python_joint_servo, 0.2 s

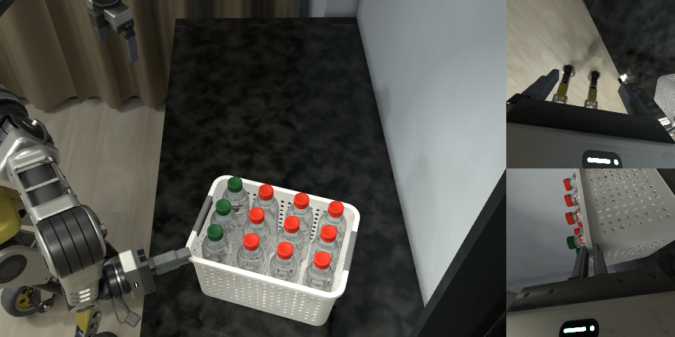R joints 35 111 -132 127 -83 -98 71, 173 -505 910, 92 -40 0, 0 0 -100, 10. L joints 102 9 -80 88 102 -102 81, 403 -24 1041, 0 0 -100, 0 -100 0, 110. Torso joints 366. Camera -133 -981 1869, 46 43 -78, 69 -72 1
right.servo_j([0.612, 1.937, -2.303, 2.221, -1.443, -1.704, 1.233])
right.gripper.move(0.010)
left.servo_j([1.785, 0.161, -1.401, 1.534, 1.779, -1.779, 1.414])
left.gripper.move(0.110)
torso.move(0.366)

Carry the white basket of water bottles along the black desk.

right.servo_j([0.612, 1.928, -2.307, 2.216, -1.450, -1.709, 1.229])
right.gripper.move(0.028)
left.servo_j([1.786, 0.161, -1.400, 1.535, 1.780, -1.779, 1.415])
